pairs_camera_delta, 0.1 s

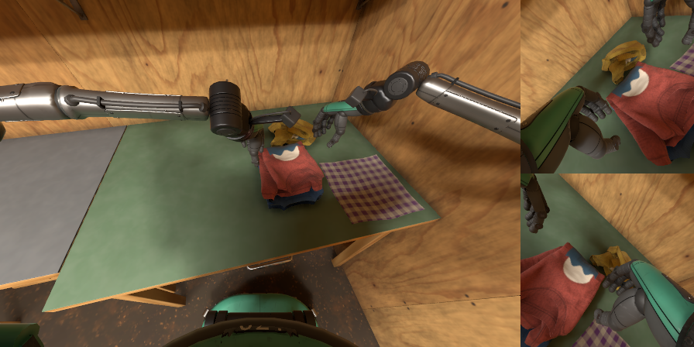R 190 -106 518, -9 68 72, -48 -67 57, 39, tips 15 20 124, 21 74 125, 4 74 126, -13 75 122, -28 77 110. L -7 -50 483, 10 65 75, -12 76 -64, 39, tips 15 -20 124, 21 -74 125, 4 -74 126, -12 -75 122, -27 -77 109. Base. Head 0 43. Camera 1291, 0 -64 -77

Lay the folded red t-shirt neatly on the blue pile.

R: position x=+1 y=+21 z=-9 rotation rx=-1.0 ry=-5.0 rz=-2.7 grip=+1 thumb thumb_x=+0 thumb_y=+0 thumb_z=+0 index index_x=+0 index_y=+0 index_z=+0 middle middle_x=+0 middle_y=-1 middle_z=+0 ring ring_x=+0 ring_y=+0 ring_z=+0 little little_x=+0 little_y=+0 little_z=+0 | L: position x=+26 y=+18 z=-3 rotation rx=-0.6 ry=+1.8 rz=-1.0 grip=+1 thumb thumb_x=+0 thumb_y=+0 thumb_z=+0 index index_x=+0 index_y=+0 index_z=+0 middle middle_x=+0 middle_y=+0 middle_z=-1 ring ring_x=+0 ring_y=+0 ring_z=+0 little little_x=+0 little_y=+0 little_z=+0 | base forward=+0 left=+0 turn_left=+0.0 | head pan=-0.1 tilt=+0.0
